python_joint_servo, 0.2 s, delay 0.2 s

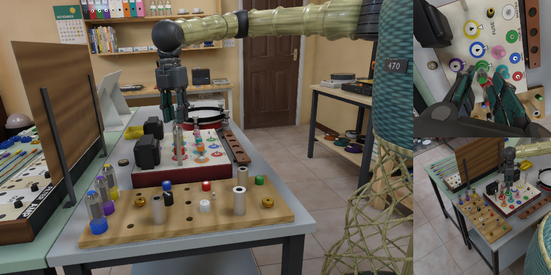R joints 96 55 80 112 -88 -84 -2, 691 -246 168, -1 0 -100, -86 51 0, 37. Torso joints 669. Base. Camera 658 527 361, -7 -94 -33, -99 10 -6
arm.servo_j([1.683, 0.951, 1.393, 1.949, -1.539, -1.474, -0.042])
arm.gripper.move(0.037)
torso.move(0.669)
base.move(0.000, 0.000, 0.000)

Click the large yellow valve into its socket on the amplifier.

arm.servo_j([1.695, 0.834, 1.424, 1.845, -1.502, -1.502, -0.023])
torso.move(0.673)
